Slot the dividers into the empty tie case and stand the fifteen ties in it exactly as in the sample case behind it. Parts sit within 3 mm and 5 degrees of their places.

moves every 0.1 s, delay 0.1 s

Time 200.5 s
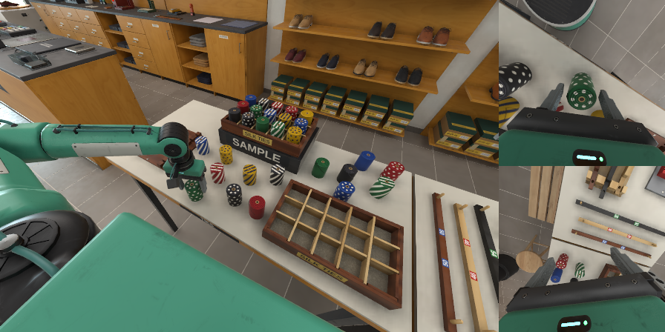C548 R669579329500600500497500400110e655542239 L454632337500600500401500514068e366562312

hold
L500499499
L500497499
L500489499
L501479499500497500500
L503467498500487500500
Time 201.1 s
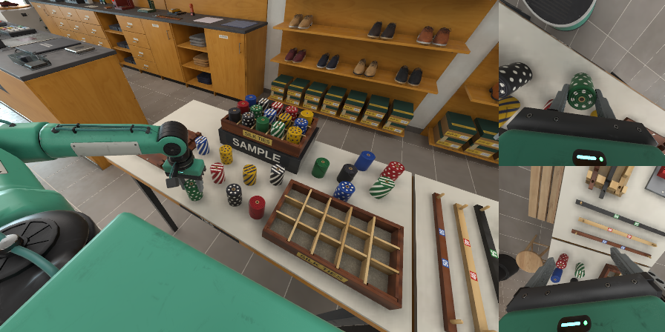C548 R669579329500600500497500400110e655542239 L454630337500600500401500514049e366561312

L507459497500476500500
L512457495500469500500
Re499501503 L518461494500467500500e515492520
L525467492500467500500e521489527
L530472490499467500500
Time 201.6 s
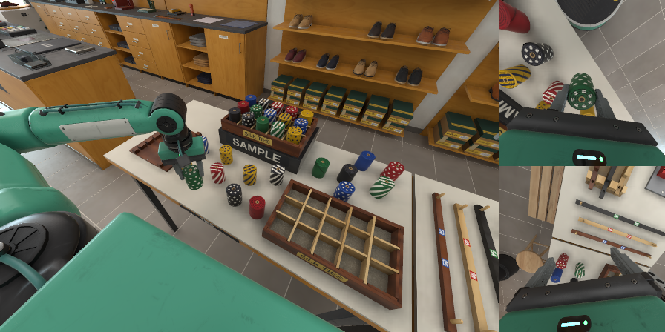C548 R669579329500600500497500400110e655542239 L459611336500600501404500471049e369559316

L535479488499466500500
L539485488500466500500
L540492487500466500500
L542496487500466500500
L542499487500466499500
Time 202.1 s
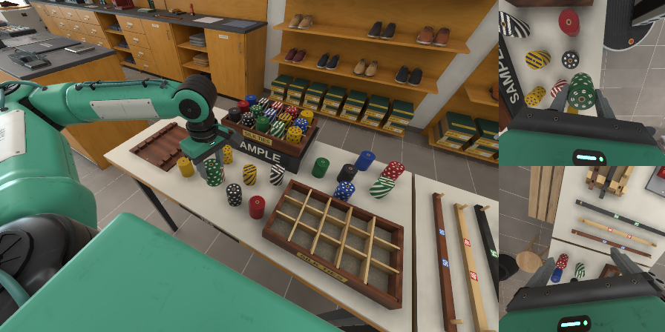C548 R669579329500600500497500400110e655542239 L478601331499600500440500420049e387554335

L542499487500466499500e548490527
L541499487500466499500
L541499487500466500500
L541499487500465500500
L540500487500466499500
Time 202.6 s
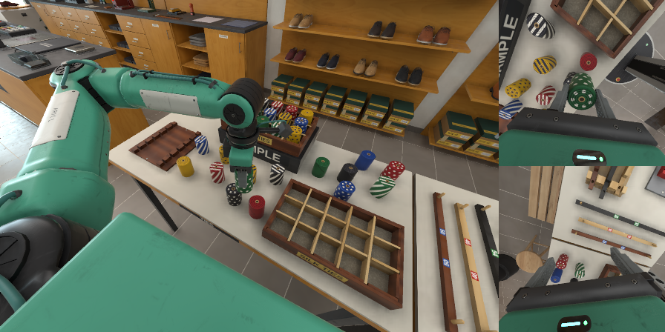C548 R669578329500600500497500400110e655542239 L501600325499600500499500400049e413548349

L541500487500466499500
L541499487500466499500
L540499488500466499500
L540500488500466499500e545493503
L541501487500466499500e547491500
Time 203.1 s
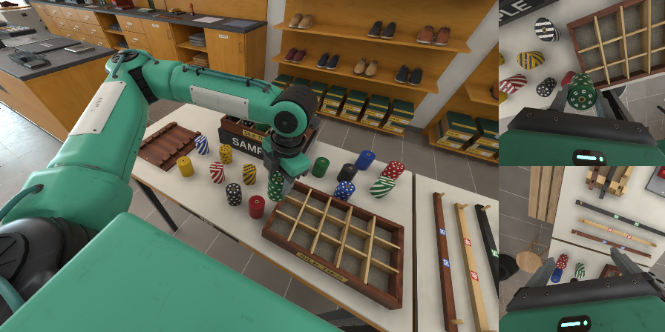C548 R669579329500600500497500400110e655542238 L524600319499600500558501419049e439545355

L541503487500467500500
L539507488500468500500
L536510489500471499500
L525513492500481499500
L513513495500492499500
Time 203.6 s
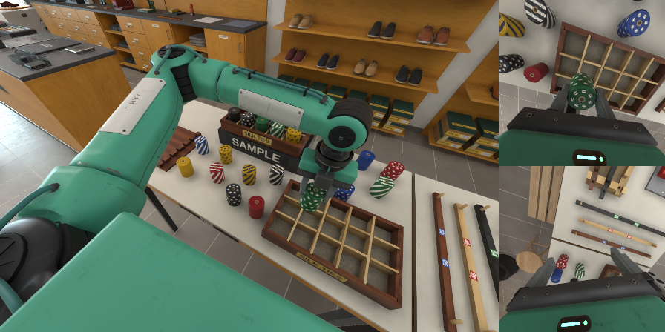C548 R669579329499600500497500400110e655542238 L546604313499600500594501466049e464543355

L504507498
hold
L498499500
hold
hold
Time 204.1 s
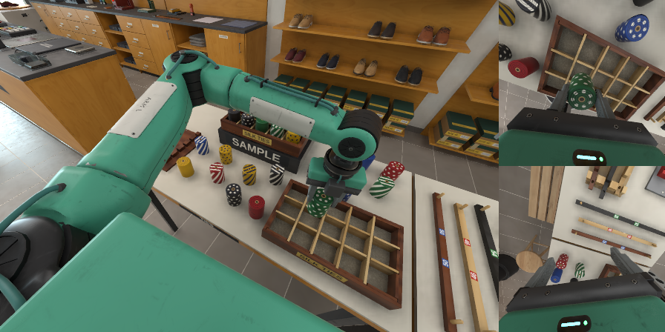C548 R669579329500600500497500400110e655542238 L550607312500600500596500473049e468545354

hold
hold
L497499500
hold
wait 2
L499509500500499500500
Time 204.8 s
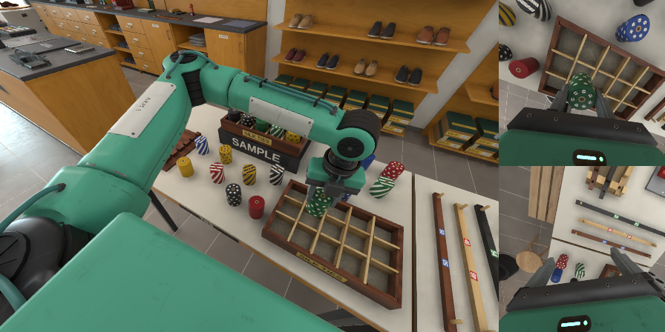C548 R669579329499600500497500400110e655542238 L549607312500600500596500472049e467545354

L498520500
L498531500500498500500
L499536500e503518501
L499534500
L499526499
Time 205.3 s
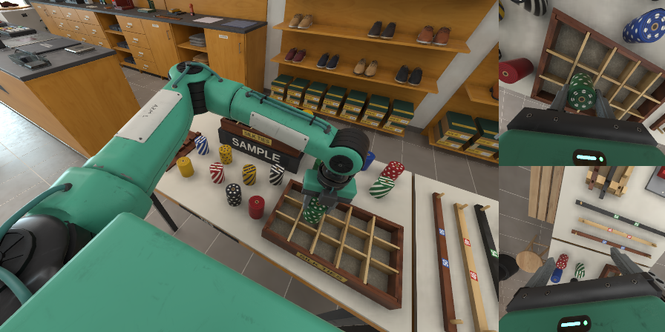C548 R669579329499600500497500400110e655542238 L549620312499600500597501475049e468552355

L498518499
L499511500
L499505500
hold
hold
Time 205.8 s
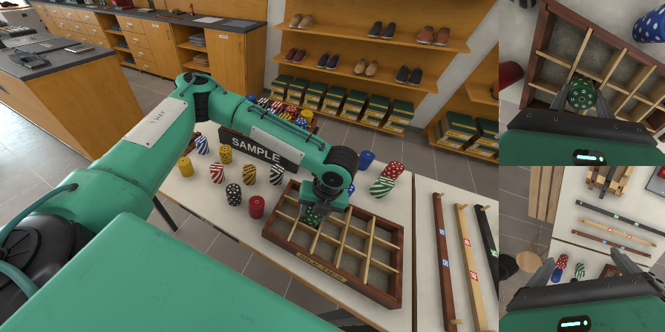C548 R669579329500600500497500400110e655542238 L549629312499600500597500475049e469557355

L499501499500500500521
hold
hold
hold
L498497500
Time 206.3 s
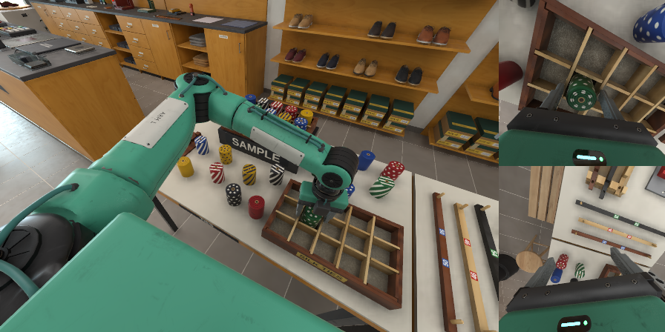C548 R669579329499600500497500400110e655542238 L549629312499600499597500475070e469557355

L498489500
L498479500
L497467500
L492461501
L473466508500498500500e471480503
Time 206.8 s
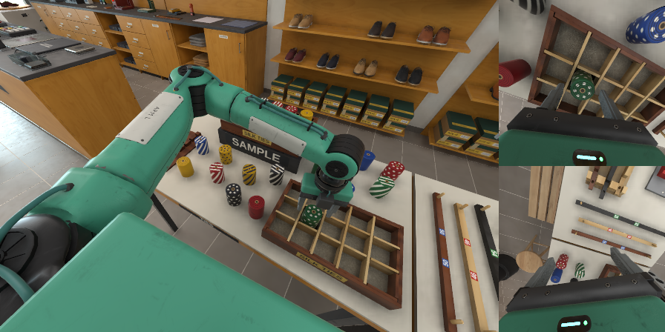C548 R669579329499600500497500400110e655542238 L549621312500600500597500475070e467553355

L454477516500497500500e449485505
L443488521500497500500
L440495521500497500500
L440499521500497500500
L441500521500497500500e430503489
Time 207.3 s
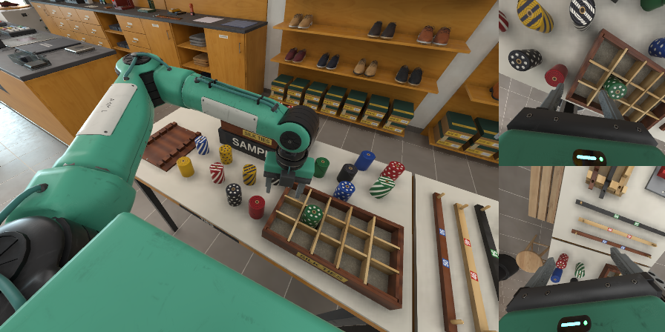C548 R669579329500600500497500400110e655542238 L523610321500600500598500480070e441547356

L441501521500497501500e431503484
L442504520500497501500e434506479
L448513518500497501500
L458521514500497500500
L475523509501498500500
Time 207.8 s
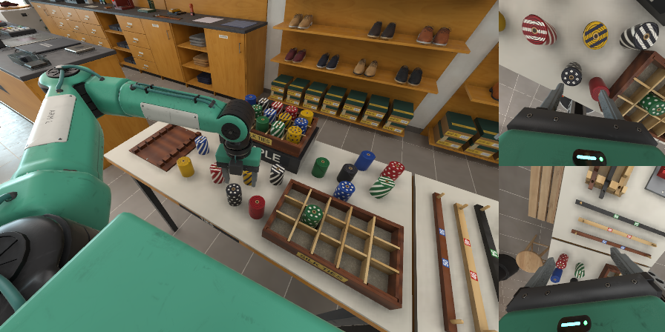C548 R669579329500600500497500400110e655542238 L493614332500600499599500485070e405550346

L489519503
L498510500
L500503499
hold
hold
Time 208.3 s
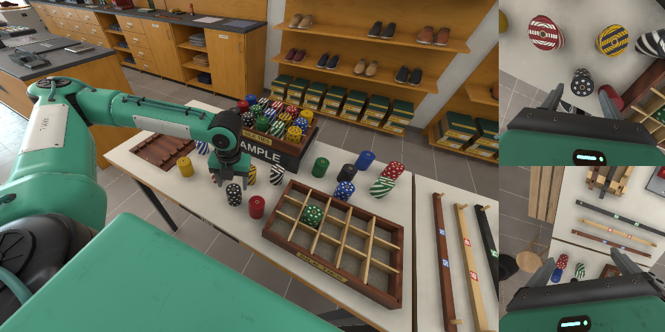C548 R669579329500600500497500400110e655542238 L489621333500600500599500486070e397555342

hold
hold
hold
L501499499
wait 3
L499507500
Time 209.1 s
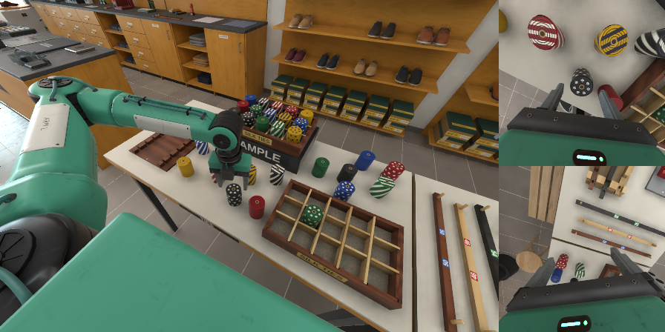C548 R669579329500600500497500400110e655542238 L489621333500600500599500486070e398555342

L499515500
L499519500
L499519500
L499515499500500500500
L500511499
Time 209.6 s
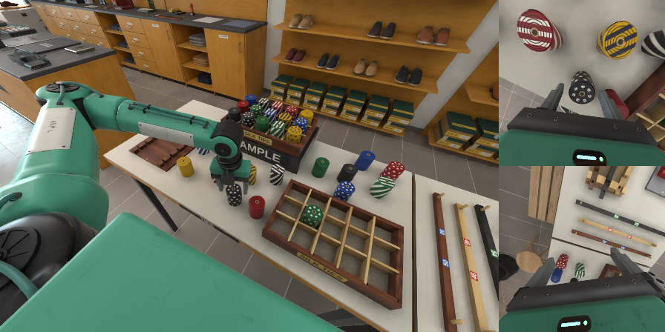C548 R669579329500600500497500400110e655542238 L489628333500600500599500486070e398558343

L500505499
L499501499e503497502
hold
hold
L500499499500500500470
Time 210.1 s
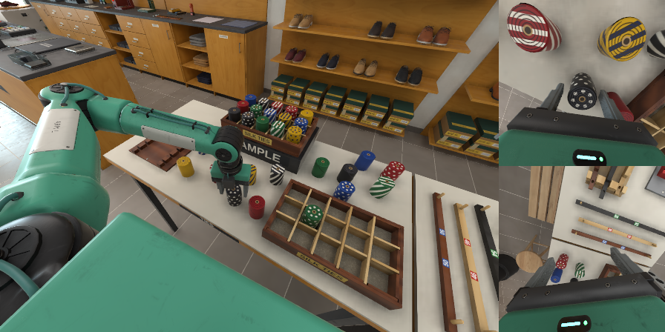C548 R669579329500600500497500400110e655542238 L489632333500600500599500486070e399559343

hold
hold
hold
L499498499
L499489499500501500500
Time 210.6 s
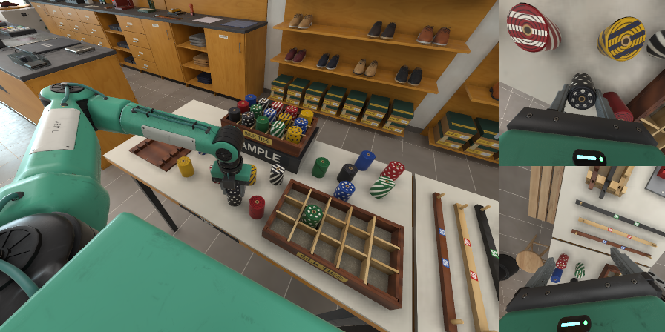C548 R669579329500600500497500400110e655542238 L489632333500600500599500486049e399559343

L500478499500504500500
L501470498500515500500
L502467497500527500500
L504467496500533500500
L507469494500534500500
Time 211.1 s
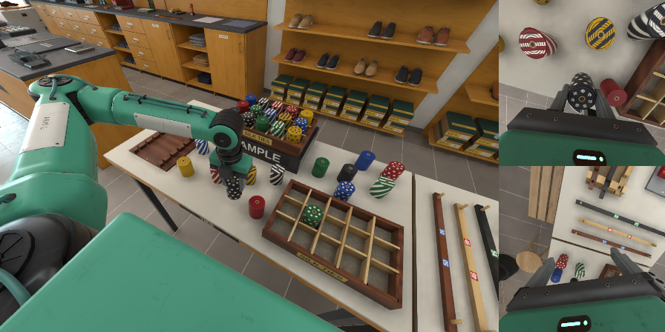C548 R669579329500600500497500400110e655542238 L490618333500600500591500459049e398554343

L510471492500535500500e514485506
L513473489500535500500e518483507
L517478487500535500500
L520483484500535500500
L523489483500535500500
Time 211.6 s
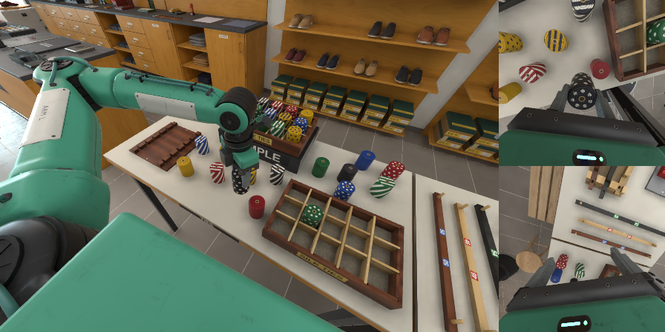C548 R669579329500600500497500400110e655542239 L496605329500600500553500415049e405546346

L524494482500535500500
L524497481500535500500
L524499481500535499500e536497509
L525500481500535499500
L525499481500534500500
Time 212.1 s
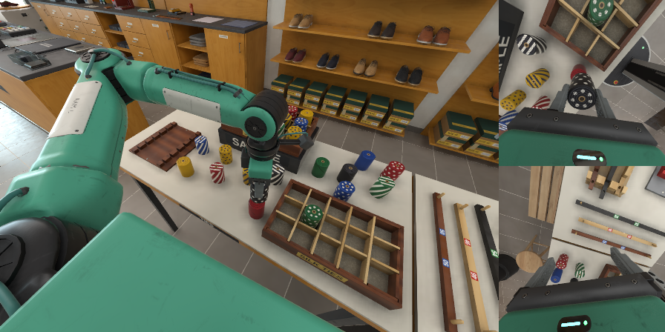C548 R669579329500600500497500400110e655542238 L511602318500600500483500401049e423544352

L524499481500534500500
L524499481500535500500
L525500481499535499500e536502503
L525500481499535499500e536500501
L524500482500535500500
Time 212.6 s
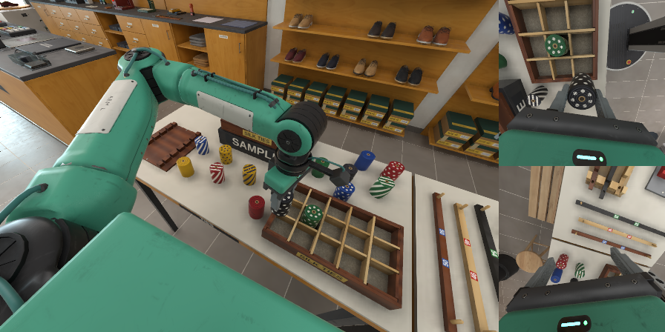C548 R669579329500600500497500400110e655542238 L523603310499600500431499427049e444545356

L524500482500535500500
L524502481500535499500
L524505481500532499500
L519508485500522499500
L512510489500510500500
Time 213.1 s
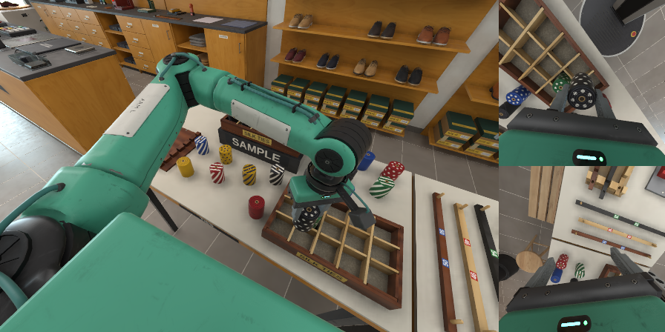C548 R669579329500600500497500400110e655542238 L539605299499600500401499487049e463547355

L505507495500503500500
hold
hold
hold
L499499499
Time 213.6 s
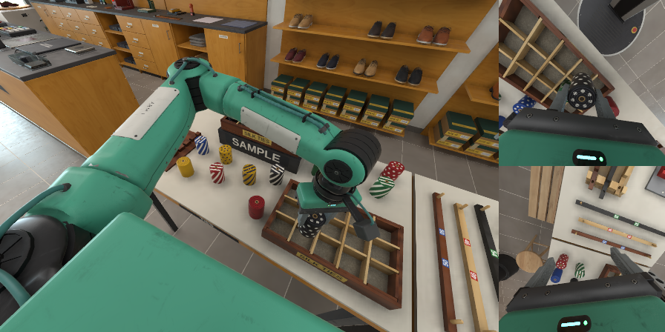C548 R669579329500600500497500400110e655542238 L541607298499600500400499492049e469549354

hold
hold
L498499499
hold
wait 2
L498509500
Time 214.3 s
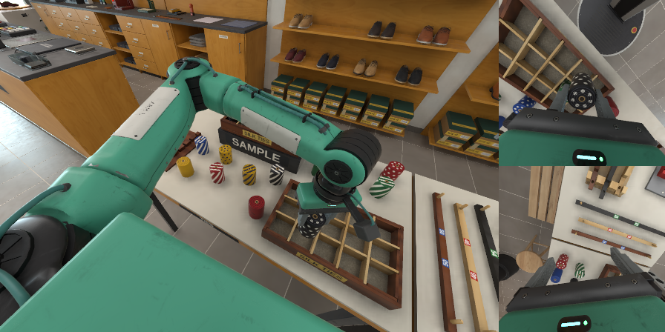C548 R669579329499600500497500400110e655542238 L541607298499600500400499492049e469549354

L499520500500499499500
L499530500
L499536500e499520502
L499534500e501518501
L499526500
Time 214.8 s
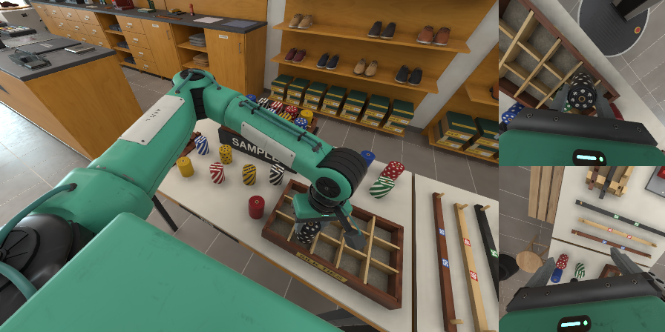C548 R669579329499600500497500400110e655542238 L541619298500600499400500491049e469556355

L499517499
L498512499
L499506500
hold
hold
